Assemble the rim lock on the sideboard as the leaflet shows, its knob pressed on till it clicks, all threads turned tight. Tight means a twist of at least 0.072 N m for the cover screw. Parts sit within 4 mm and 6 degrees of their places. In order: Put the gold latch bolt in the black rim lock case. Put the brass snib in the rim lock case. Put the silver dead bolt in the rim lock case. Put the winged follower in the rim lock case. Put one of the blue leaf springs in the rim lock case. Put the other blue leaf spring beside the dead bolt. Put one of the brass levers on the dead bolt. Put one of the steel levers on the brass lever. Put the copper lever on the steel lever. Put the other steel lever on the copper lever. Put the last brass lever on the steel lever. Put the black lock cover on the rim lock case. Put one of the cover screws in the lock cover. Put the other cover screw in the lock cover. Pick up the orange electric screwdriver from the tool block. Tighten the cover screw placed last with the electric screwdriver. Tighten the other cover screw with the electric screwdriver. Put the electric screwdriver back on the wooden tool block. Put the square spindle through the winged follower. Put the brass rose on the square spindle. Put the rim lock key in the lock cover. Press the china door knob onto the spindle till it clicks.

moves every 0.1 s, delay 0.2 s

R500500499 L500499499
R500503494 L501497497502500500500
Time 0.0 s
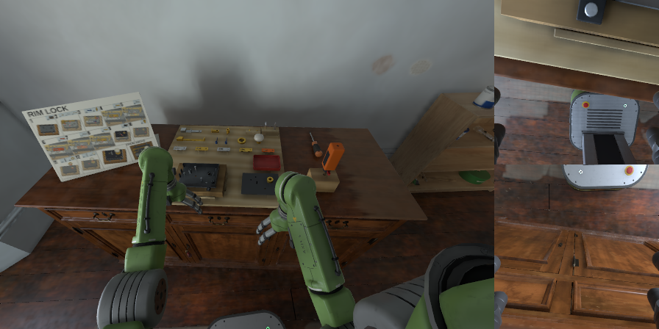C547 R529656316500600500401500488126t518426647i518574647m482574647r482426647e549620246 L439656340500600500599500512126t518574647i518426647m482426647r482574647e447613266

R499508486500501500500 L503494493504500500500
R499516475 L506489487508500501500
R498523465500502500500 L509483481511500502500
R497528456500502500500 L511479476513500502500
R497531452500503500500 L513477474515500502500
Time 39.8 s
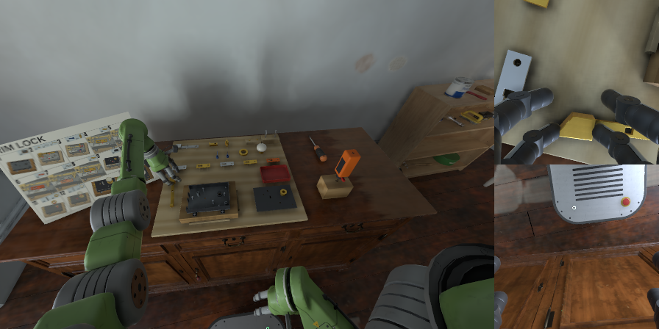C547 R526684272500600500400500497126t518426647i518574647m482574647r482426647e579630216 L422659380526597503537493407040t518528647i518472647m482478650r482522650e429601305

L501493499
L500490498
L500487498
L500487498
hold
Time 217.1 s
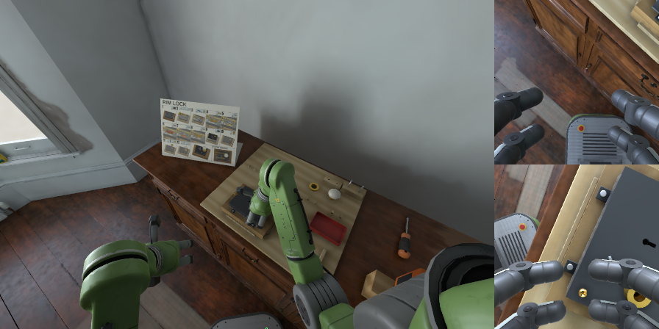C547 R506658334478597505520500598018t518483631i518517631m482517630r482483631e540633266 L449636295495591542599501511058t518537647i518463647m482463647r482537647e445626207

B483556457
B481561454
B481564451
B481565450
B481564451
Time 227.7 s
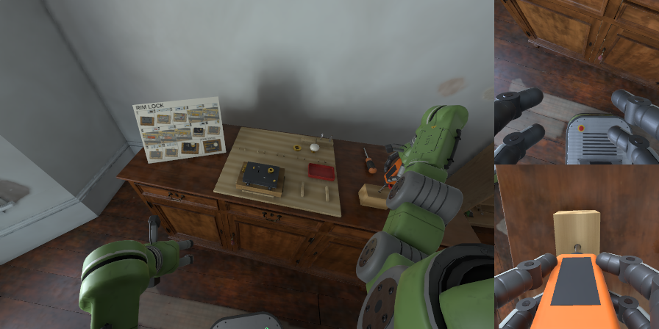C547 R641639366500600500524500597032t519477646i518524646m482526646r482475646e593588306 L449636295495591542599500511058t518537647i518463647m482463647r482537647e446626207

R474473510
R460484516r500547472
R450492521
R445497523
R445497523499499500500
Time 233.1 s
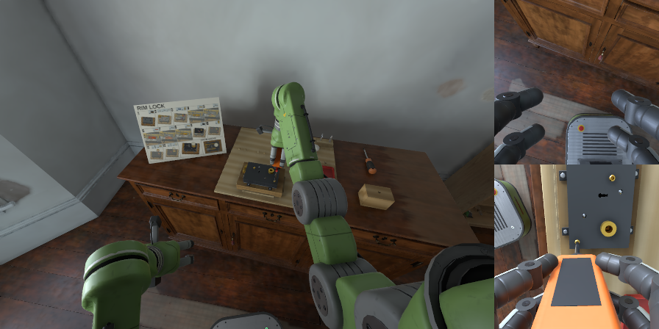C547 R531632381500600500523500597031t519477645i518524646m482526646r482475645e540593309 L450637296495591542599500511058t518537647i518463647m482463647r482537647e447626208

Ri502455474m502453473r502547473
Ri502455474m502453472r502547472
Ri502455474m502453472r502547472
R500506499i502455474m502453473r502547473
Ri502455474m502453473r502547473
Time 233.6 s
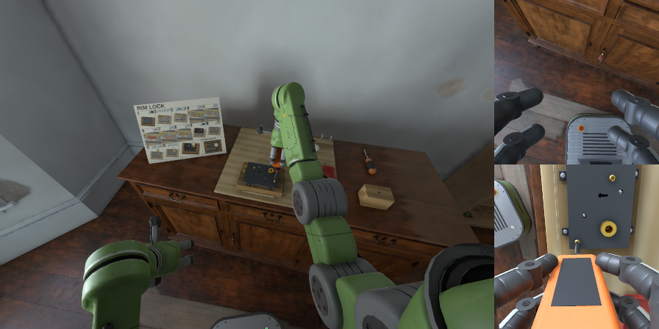C547 R531632381500600500523500597031t519477645i518524646m482526646r482475645e540593309 L450637296495591542599500511058t518537647i518463647m482463647r482537647e447626208

R501506498i502455474m502453473r502547473
Ri502455474m502453473r502547473
Ri502455474m502453473r502547473
Ri502455474m502453473r502547473
Ri502455474m502453473r502547473
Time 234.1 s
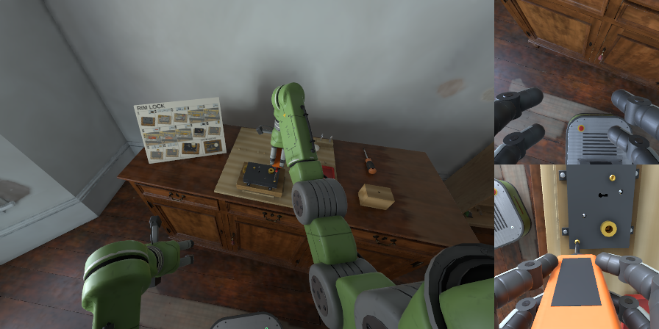C547 R531632381500600500523500597031t519477645i518524646m482526646r482475645e540594309 L450637296495591542599500511058t518537647i518463647m482463647r482537647e447626208

Ri502455474m502453472r502547472
Ri502455474m502453472r502547472
Ri502455474m502453473r502547473
Ri502455474m502453473r502547473
Ri502455474m502453473r502547473e500499498
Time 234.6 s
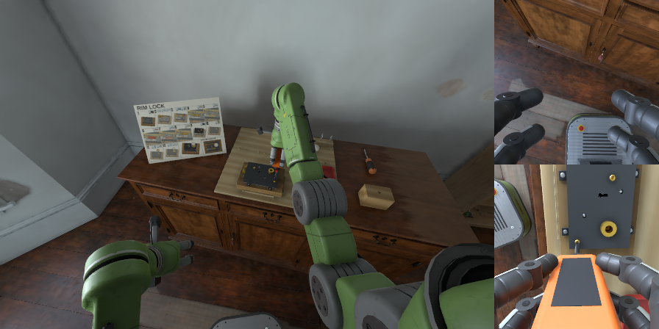C547 R531632381500600500523500597031t519477645i518524646m482526646r482475645e540594309 L450637296495591542599500511058t518537647i518463647m482463647r482537647e447626208

R500505499i502455475m502453473r502547473
Ri502455474m502453472r502547472
Ri502455475m502453473r502547473
Ri502455474m502453473r502547473
Ri502455474m502453473r502547473
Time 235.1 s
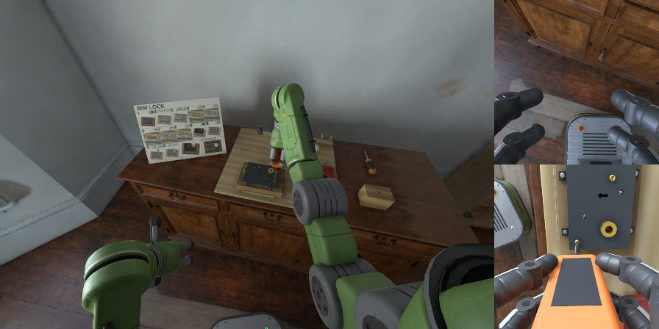C547 R531633381500600500523500597031t519477645i518524646m482526646r482475645e540593309 L450637296495591542599500511058t518537647i518463647m482463647r482537647e447626208

Ri502455474m502453472r502547472
R501505498i502455474m502453472r502547472
Ri502455475m502453473r502547473
Ri502455474m502453473r502547473
Ri502455475m502453473r502547473
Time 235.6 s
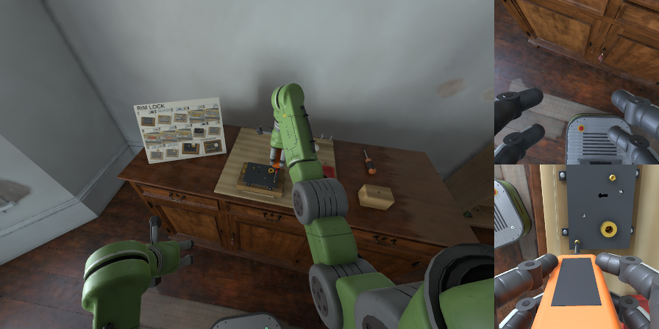C547 R531633381500600500523500597031t519477645i518524646m482526646r482475645e540593308 L450637296495591542599500511058t518537647i518463647m482463647r482537647e447626208

Ri502455475m502453473r502547473
Ri502455474m502453472r502547472
Ri502455474m502453472r502547472
Ri502455475m502453473r502547473
R500505499i502455475m502453473r502547473
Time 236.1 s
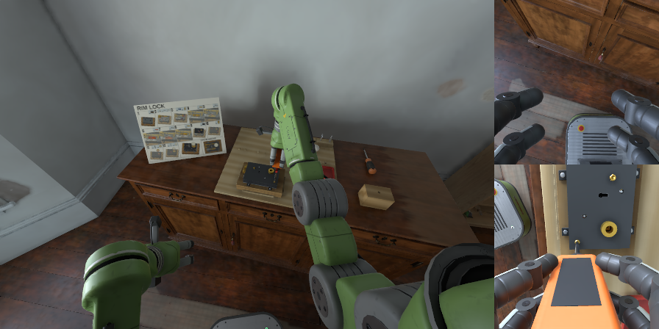C547 R531633381500600500523500597031t519477645i518524646m482526646r482475645e540593308 L450637296495591542599500511058t518537647i518463647m482463647r482537647e447626208

Ri502455475m502453473r502547473
R501505498i502455475m502453473r502547473
R501505498i502455475m502453473r502547473
Ri502455475m502453473r502547473
Ri502455475m502453473r502547473
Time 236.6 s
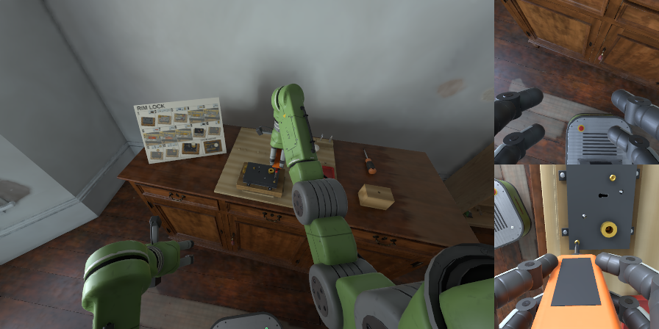C547 R531633381500600500523500597031t519477645i518524646m482526646r482475645e540593309 L450637296495591542599500511058t518537647i518463647m482463647r482537647e447626208

Ri503455475m502453473r502547473
Ri503456475m502453473r502547473
Ri503456475m502453473r502547473
Ri503456475m502453473r502546473
R501506499i503456475m502453473r502546473
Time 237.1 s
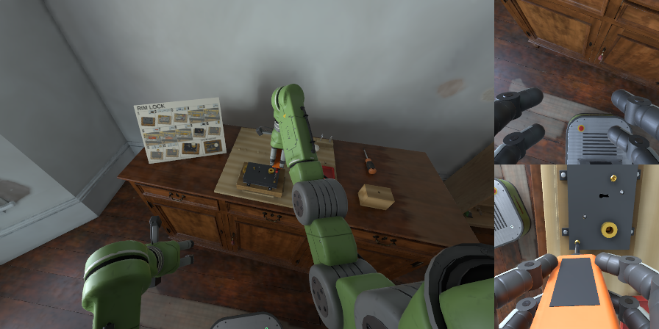C547 R531633381500600500522500598031t518477645i518524646m482526646r482475645e540593308 L450637296495591542599500511058t518537647i518463647m482463647r482537647e447626208

Ri503456475m502453473r502546473
Ri503456475m502453473r502546473
Ri503456475m502453473r502546473
Ri503456475m502453473r502546473
Ri503456475m502453473r502546473
Ri503456475m502453473r502546473
Ri503456475m502453473r502546473
Ri503456475m502453473r502546473
R501505498499500500500i503456475m502453473r502546473
R501503498499499500500i503456475m502453473r502546473
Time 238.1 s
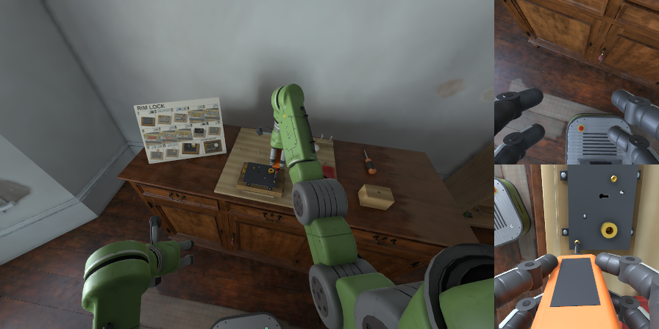C547 R531633381500600500521500598031t518477645i518524646m482526646r482475645e540593309 L450637296495591542599500511058t518537647i518463647m482463647r482537647e447626208

R501502498500498500500i503455474m502453472r502546473e500498498
R501501498500497500500i503455475m502453473r502546473
R501500498500497500500i503455475m502452472r502546473
R501499498500497500500i503455474m502452472r502547473
R500496499500497500500i503455475m502452472r502547473
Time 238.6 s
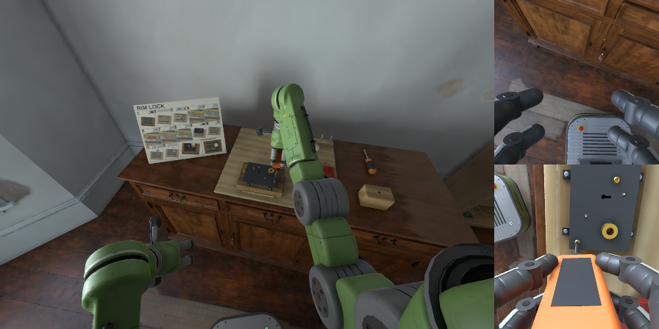C547 R531633381500600500516500599031t519477645i518524646m482526646r482475645e540592307 L450637295495591542599500511058t518537647i518463647m482463647r482537647e447626208

R500493499i503455475m502452472r502546473
R500489499i503455475m502452472r502547473
R500489498i503455475m502452472r502547473
R500492498i503455475m502452472r502547473
Ri503455475m502452472r502547473
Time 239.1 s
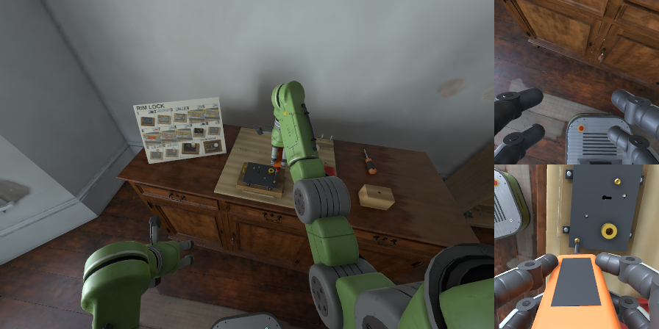C547 R531630380500600500513500599031t519477645i518524646m482526646r482475645e540590307 L450637295495591542599500511058t518537647i518463647m482463647r482537647e447626207

Ri503455475m502452472r503547473
Ri503455475m502452472r503547473
Ri503455475m503452472r503547473
Ri503455475m503452472r503547473
R498496501i503455475m503452472r503547473
R493493505500501500500i503455475m503452472r503547473
R485492511500502500500i503455475m503452472r503547473
R477495518500503499500i503455475m503452472r503547473
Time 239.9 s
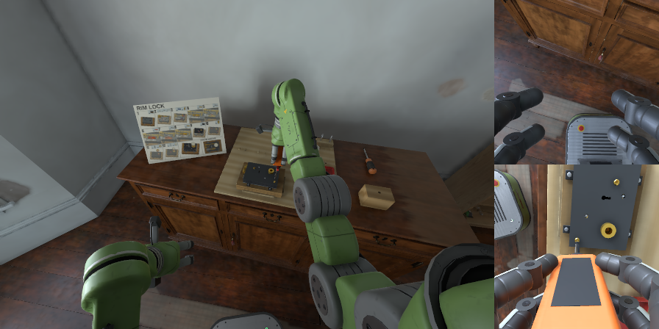C547 R530629381500600500513500599031t519477645i518524646m482526646r482475645e540589308 L450637295495591542599500511058t518537647i518463647m482463647r482537647e447626207

R472497523500503499500i503455475m503452472r503547473
R471498524501504499500i503455474m503452471r503547472
R471498524501504500500i503455474m503452471r503547472
R472498523501504500500i503455475m503452472r503547473
R475499520502503500500i503455475m503452472r503547473
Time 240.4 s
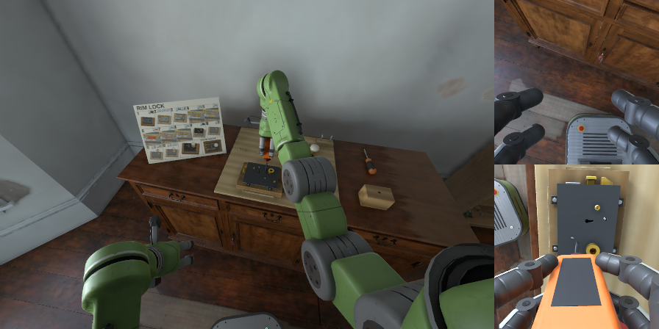C547 R519628391502600498519501598031t519477645i518524646m482526646r482475645e534584318 L450637295495591542599500511058t518537647i518463647m482463647r482537647e447626207

R481502514502502500500i503455475m503452472r503547473
R489502508i503455474m503452471r503547472
R496500503501501500500i503455474m503452471r503547472
Ri503455475m503452472r503547473
Ri503455475m503452472r503547473
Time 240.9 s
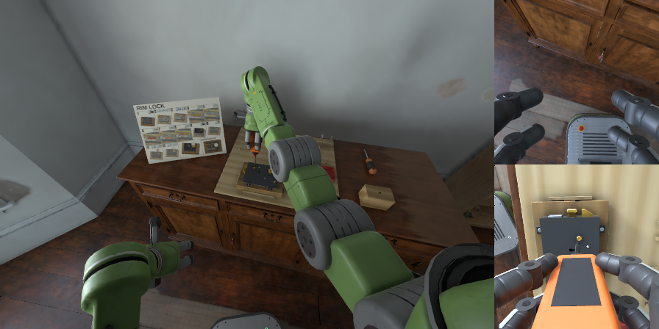C547 R509629400502600498523501597031t519477645i518524646m482526646r482475645e527578327 L450637295495591542599500511058t518537647i518463647m482463647r482537647e447626207

Ri503455475m503452472r503547473
Ri503455474m503452471r503547472
Ri503455474m503452471r503547472
R501499498i503455475m503452472r503547473
Ri503455475m503452472r503547473
Ri503455475m503452472r503547473
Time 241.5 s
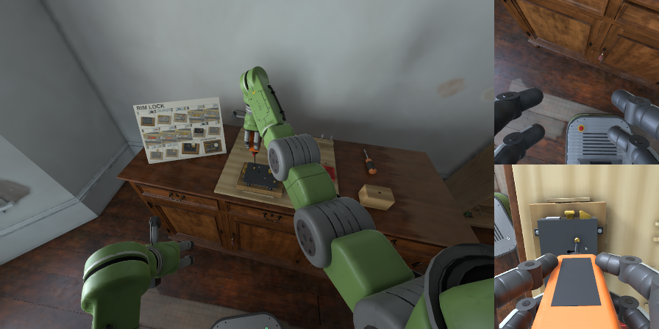C547 R508629401502600499524501597031t519477645i518524646m482526646r482475645e527578327 L450637295495591542599500511058t518537647i518463647m482463647r482537647e447626207

Ri503455474m503452471r503547472
Ri503455474m503452471r503547472
Ri503455475m503452472r503547473
R500500497i503455475m503452472r503547473
R500502497i503455475m503452472r503547473
R500503498i503455474m503452471r503547472
R501502498i503455474m503452471r503547472
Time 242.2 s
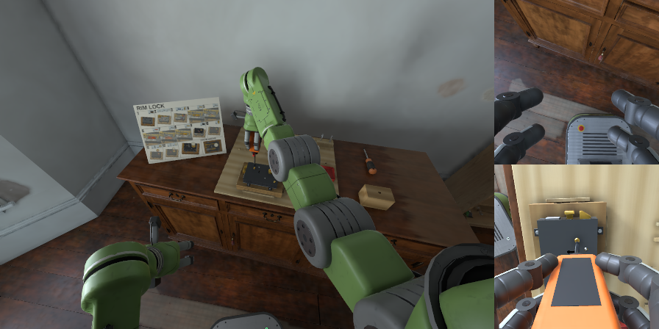C547 R508630400502600499524501597031t519477645i518524646m482526646r482475645e527578327 L450637295495591542599500511058t518537647i518463647m482463647r482537647e447626207

R501502498i503455475m503452472r503547473
R501503498i503455475m503452472r503547473
R500504498i503455474m503452471r503547472
R501505498i503455475m503452472r503547473
R501506498i503455475m503452472r503547473
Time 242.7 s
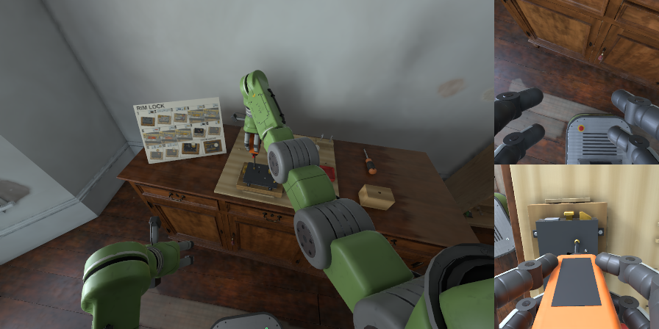C547 R508632401502600499524500597031t519477645i518524646m482526646r482475645e527580327 L450637295495591542599500511058t518537647i518463647m482463647r482537647e447626207

Ri503455475m503452472r503547473
Ri503455475m503452472r503547473
Ri503455475m503452472r503547473
Ri503455475m503452472r503547473
Rt499530486i503455475m503452472r503547473
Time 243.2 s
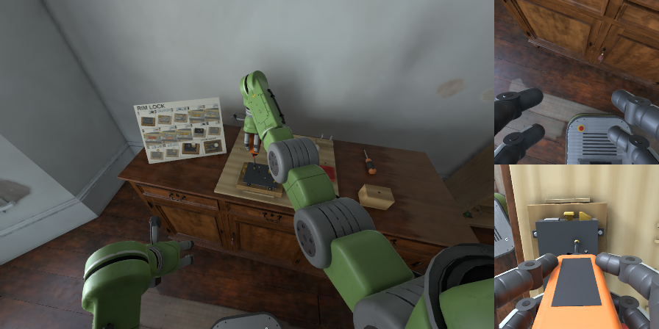C547 R508632401502600500524500597031t519477645i518524646m482526646r482475645e527580328 L450637295495591542599500511058t518537647i518463647m482463647r482537647e447626208

Ri503455475m503452472r503547473
Ri503455475m503452472r503547473
Ri503455475m503452472r503547473
Ri503455475m503452472r503547473
Ri503455475m503452472r503547473
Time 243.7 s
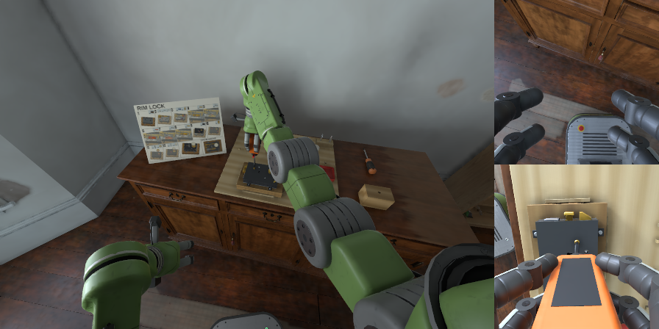C547 R508632401502600499524500597031t519477645i518524646m482526646r482475645e527580328 L450637295495591542599500511058t518537647i518463647m482463647r482537647e447626208

Ri503455475m503452472r503547473
Ri503455475m503452472r503547473
Ri503455475m503452472r503547473
R501505498i503455475m503452472r503547473
Ri503455475m503452472r503547473
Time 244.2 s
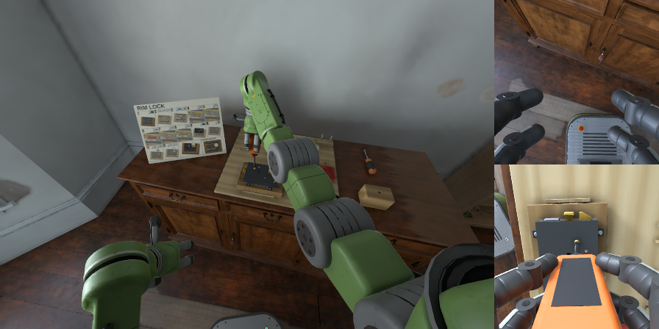C547 R508632401502600499524500597031t519477645i518524646m482526646r482475645e527580328 L450637295495591542599500511058t518537647i518463647m482463647r482537647e447626208

Ri503455475m503452472r503547473
R501506498i503455475m503452472r503547473
Ri503455475m503452472r503547473
Ri503455475m503452472r503547473
Ri503455475m503452472r503547473
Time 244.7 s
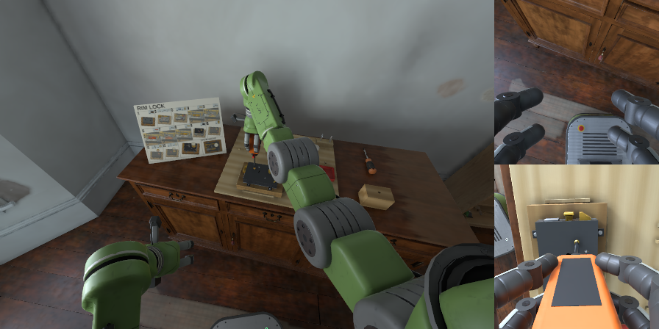C547 R508632401502600499524500597031t519477645i518524646m482526646r482475645e527580328 L450637295495591542599500511058t518537647i518463647m482463647r482537647e447626208

Ri503455475m503452472r503547473
Ri503455475m503452472r503547473
Ri503455475m503452472r503547473
Ri503455475m503452472r503547473
Ri503455475m503452472r503547473
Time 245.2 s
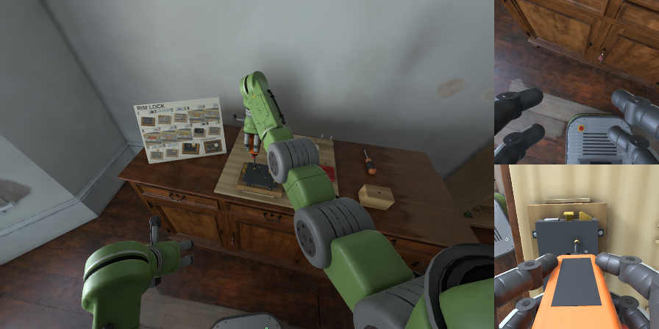C547 R508633401502600499524500597031t519477645i518524646m482526646r482475645e527580328 L450637295495591542599500511058t518537647i518463647m482463647r482537647e447626208

Ri503455475m503452472r503547473
Ri503455475m503452472r503547473
Ri503455475m503452472r503547473
Ri503455475m503452472r503547473
R501505498i503455475m503452472r503547473
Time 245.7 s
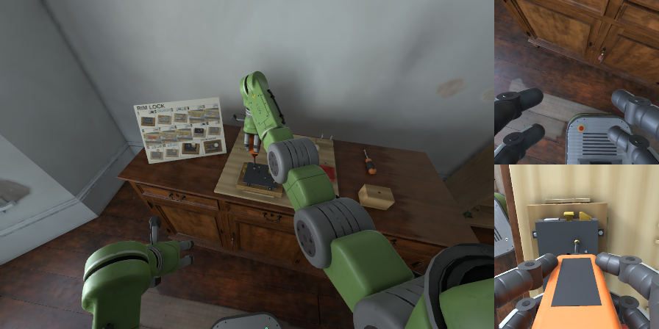C547 R508633401502600499524500597031t519477645i518524646m482526646r482475645e527580328 L450637295495591542599500511058t518537647i518463647m482463647r482537647e447626208

Ri503455475m503452472r503547473
Ri503455475m503452472r503547473
R501505498i503455475m503452472r503547473
Ri503455475m503452471r503547473
Ri503455475m503452471r503547473
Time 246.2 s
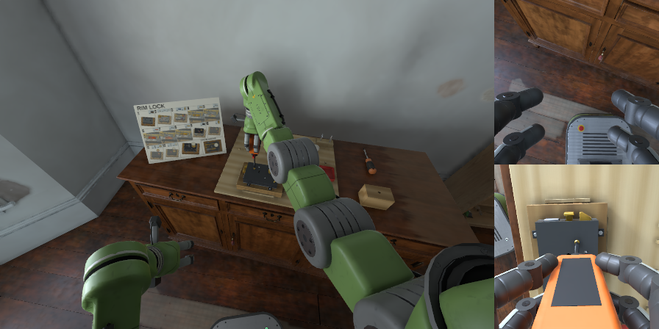C547 R508633401502600499524500597031t519477645i518524646m482526646r482475645e527580328 L450637295495591542599500511058t518537647i518463647m482463647r482537647e447626208

R501505498i503455475m503452471r503547473
Ri503455475m503452472r503547473
Ri503455475m503452472r503547473
R501506498i503455475m503452471r503547473
Ri503455475m503452471r503547473
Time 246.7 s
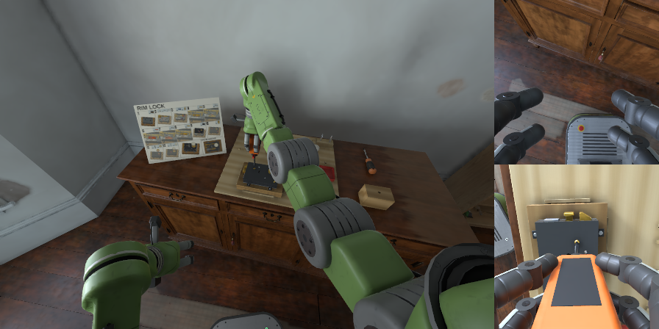C547 R508633401502600499524500597031t519477645i518524646m482526646r482475645e527580328 L450637295495591542599500511058t518537647i518463647m482463647r482537647e447626208

Ri503455475m503452471r503547473
Ri503455475m503452472r503547473
Ri503456475m503453472r503547473
Ri503456475m503453472r503546473
Ri503456475m503452472r503546473
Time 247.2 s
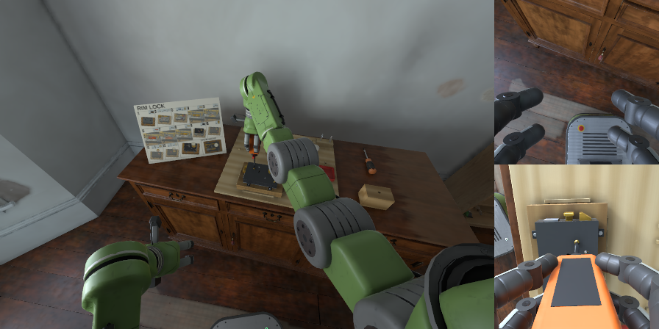C547 R508633401502600499523500597031t518477645i518524646m482526646r482475645e527580328 L450637295495591542599500511058t518537647i518463647m482463647r482537647e447626208

Ri503456475m503452472r503546474
R501506497i503456475m503452472r503546474
Ri503456475m503452472r503546474
Ri503456475m503452472r503546474
Ri503456475m503452472r503546474
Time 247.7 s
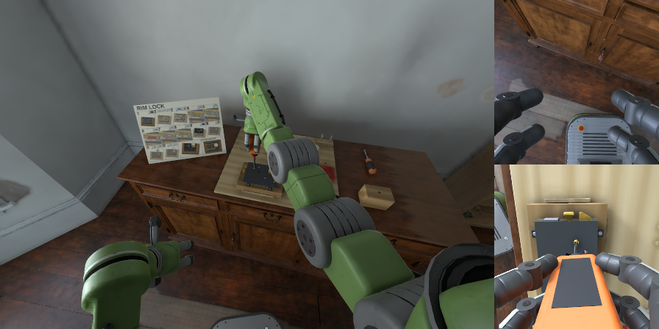C547 R508633401502600499522500598031t518477645i518524646m482527646r482476645e527580328 L450637295495591542599500511058t518537647i518463647m482463647r482537647e447626207

Ri503456475m503452472r503546474
Ri503456475m503452472r503546474
Ri503456475m503452472r503546474
Ri503456475m503452472r503546474
Ri503456475m503452472r503546474
Ri503456475m503452472r503546474
Ri503456475m503452472r503546474
R501505498500501500500i503456475m503452472r503546474
R501504497500499500500i503456475m503452472r503546474
R501503497499498500500i503456475m503452472r503546474
R501502498499497500500i503455475m503452472r503546474
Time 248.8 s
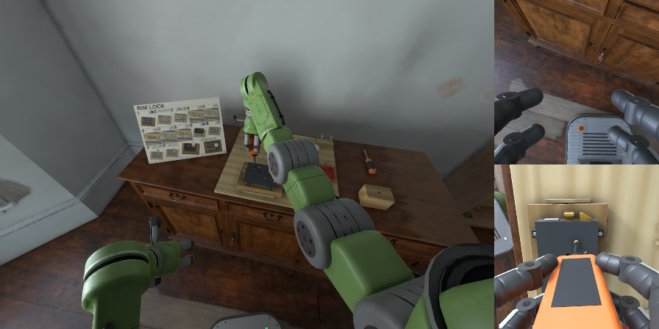C547 R508633401502600500522500598031t518477645i518524646m482526646r482476645e527580328 L450637295495591542599500511058t518537647i518463647m482463647r482537647e447626208

R501501498500497500500i503455475m503452471r503546474
R501500497500497500500i503455475m503452471r503546474
R501497497500497500500i503455475m503452471r503546474
R501494498i503455475m503452471r503546474
R501490498i503455475m503452471r503546473
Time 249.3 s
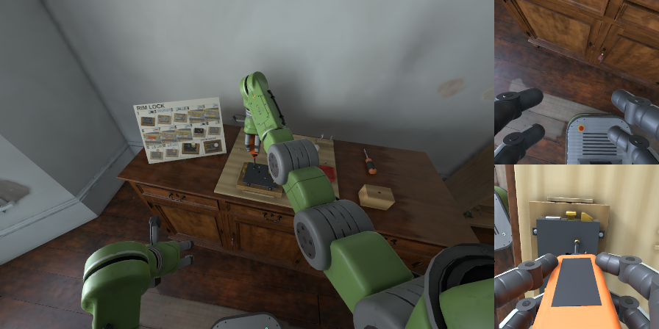C547 R508633400502600499516500599031t518477645i518524646m482526646r482475645e527580327 L450637295495591542599500511058t518537647i518463647m482463647r482537647e447626207

R501488498i503455475m503452471r503546473
R501491498i503455475m503452471r503546474
Ri503455475m503452471r503546474
Ri503455475m503452471r503546473
R500498498i503455475m503452471r503546473
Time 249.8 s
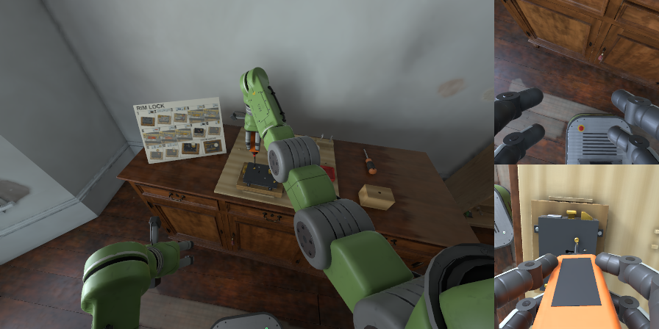C547 R508630400502600499514500599031t518477645i518524646m482526646r482475645e527579327 L450637295495591542599500511058t518537647i518463647m482463647r482537647e447626207

Ri503455475m503452471r503546474
Ri503455475m503452471r503546474
R503496498i503455475m503452471r503546474
R509493497i503455475m503452471r503546473e504494499
R519491496i503455475m503452471r503546473
R535493495500501500500i503455475m503452471r503546474
R548496494500502500500i503455475m503452471r503546474
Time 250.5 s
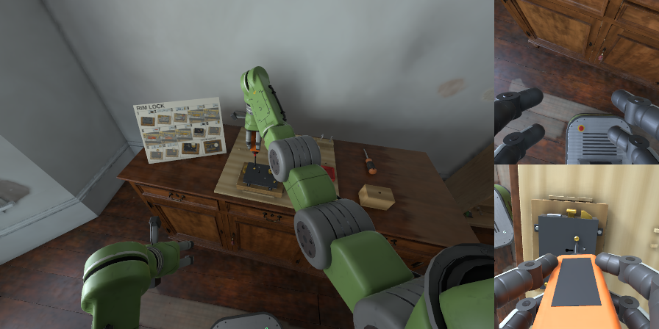C547 R509629400502600499514500599031t518477645i518524646m482526646r482475645e528578326 L450637295495591542599500511058t518537647i518463647m482463647r482537647e447626207

R557499494500503500500i503455475m503452471r503546474
R560499494i503455475m503452471r503546473
R561499494499502500500i503455475m503452471r503546473e530500495
R560499493499502500500i503455475m503452471r503546474e530498496
R559499492499503500500i503455475m503452471r503546474e529499495
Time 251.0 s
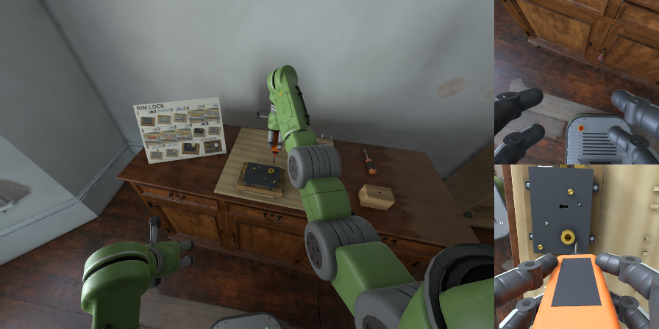C547 R532627398502600500517500598031t518477645i518524646m482526646r482475645e540582323 L450637295495591542599500511058t518537647i518463647m482463647r482537647e447626207

R558498491i503455474m503452470r503546473e528500495
R558499489500502499500i503455474m503452470r503546473e528500494
R558500487500502499500i503455475m503452471r503546473e527500493
R557500485i503455475m503452471r503546474e527503493
R557500484500501500500i503455475m503452471r503546474e528506494
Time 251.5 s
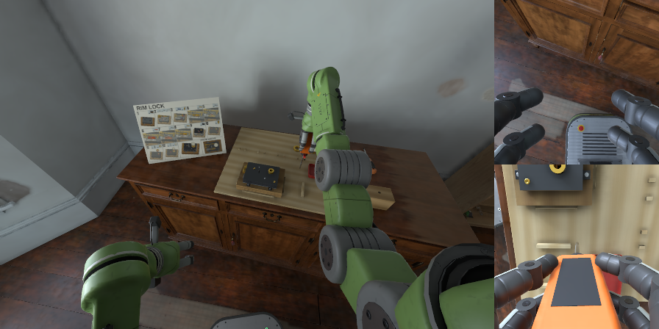C547 R563627395501600499521500598031t518477645i518524646m482526646r482475645e555582320 L450637295495591542599500511058t518537647i518463647m482463647r482537647e447626207

R556500483500501500500i503455475m503452471r503546474e527506493
R555500481i503455475m503452471r503546473e527502492
R555500480500501499500i503455475m503452471r503546473e526500491
R555501478i503455475m503452471r503546474e526499491
R554502477i503455475m503452471r503546474e526499491
